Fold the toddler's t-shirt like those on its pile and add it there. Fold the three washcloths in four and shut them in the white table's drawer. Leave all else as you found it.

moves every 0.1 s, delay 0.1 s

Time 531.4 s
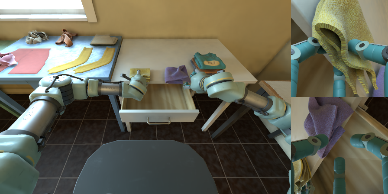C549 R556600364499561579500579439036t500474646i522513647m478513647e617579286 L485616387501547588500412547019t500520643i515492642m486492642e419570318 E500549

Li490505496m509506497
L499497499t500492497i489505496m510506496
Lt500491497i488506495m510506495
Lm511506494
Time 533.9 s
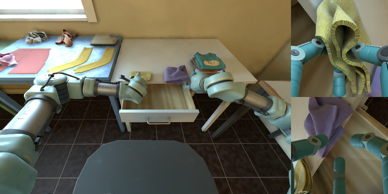C549 R556600364499561579500579439036t500474646i522513647m478513647e617579286 L485614378501551586501414551014t500516644i513493644m489493644e417568317 E500549

L499497481496500500500
L499498481494500500500
L499499482492500500500
L499500482491500500500
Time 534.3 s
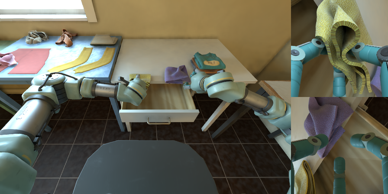C549 R556600364499561579500579439036t500474646i522513647m478513647e617579286 L485613372501556583501417556014t500516644i513493644m489493644e416568317 E500549

L499501482491500500500t500489495m513508492
L499502482491500500500
L499501483492499500500i485508492
L499501485493499500500t500489495
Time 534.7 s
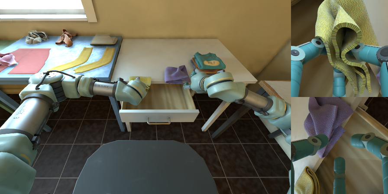C549 R556600364499561579500579439036t500474646i522513647m478513647e617579286 L485614366501564577501423564013t500516644i513492644m489493644e415566317 E500549

L500500487495500500500
L500500491496500500500
L499499494i485509491
L499499497t500489495
